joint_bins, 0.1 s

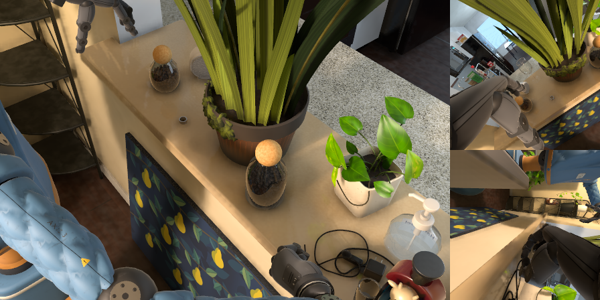R joints 27 69 -24 47 132 -87 -168, 443 -595 18, 77 21 -61, -31 95 -6, 0, tips 18 39 108, 24 50 109, 6 45 63, -14 43 56. L joints 120 8 -86 112 84 -96 103, 363 -48 285, 0 0 -100, -100 0 0, 96, tips 17 13 122, 29 -106 123, 6 -107 125, -18 -107 121. Torso joints 585. Camera 36 -866 833, 42 54 -73, 78 -62 0

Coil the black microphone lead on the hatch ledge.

128 128 128 128 128 128 128 0 128 128 128 128 128 128 128 128 128 128 128 128 128 128 128 128 128 128 128 255 128 128 128 128 128 128 128 128 128 128 128 128 128
